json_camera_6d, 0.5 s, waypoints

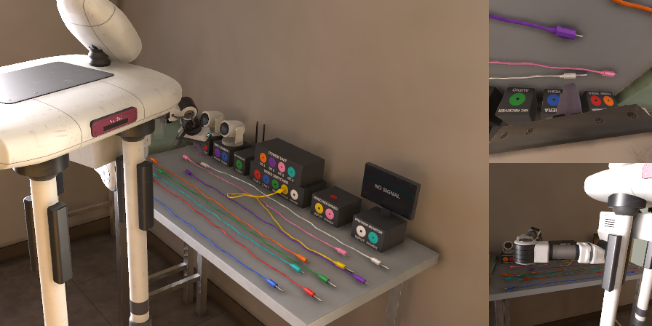R -164 -41 2124, 17 66 73, -90 -21 39, 0. Base. Camera 1729, 6 -92 -40
{"arm": {"position": [-0.164, -0.041, 2.124], "rotation": [-0.411, 0.719, -0.561, -0.896, -0.206, 0.392], "gripper": 0.000}, "base": [0.000, 0.000, 0.000]}

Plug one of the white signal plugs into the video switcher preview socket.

{"arm": {"position": [-0.149, -0.026, 2.142], "rotation": [-0.674, 0.645, -0.361, -0.670, -0.328, 0.666], "gripper": 0.000}, "base": [0.000, 0.000, 0.000]}
